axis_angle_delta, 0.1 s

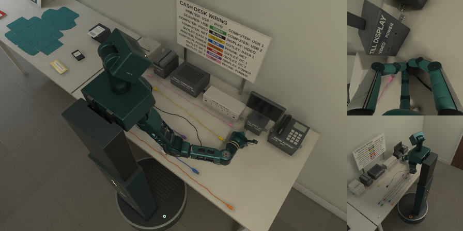R 472 -359 32, 74 1 -67, -67 0 -74, 11, tips 0 -6 145, 15 9 150, -16 9 151. Base. Camera -262 -474 1292, 41 34 -85, 62 -79 -3

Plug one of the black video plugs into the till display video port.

position: 0.0 0.0 -1.0; rotation: -0.55 0.76 0.34 0.2; gripper: 0.0; thumb: 0.0 0.0 0.0; index: -1.7 -1.0 -1.0; middle: 1.8 -1.1 -1.1
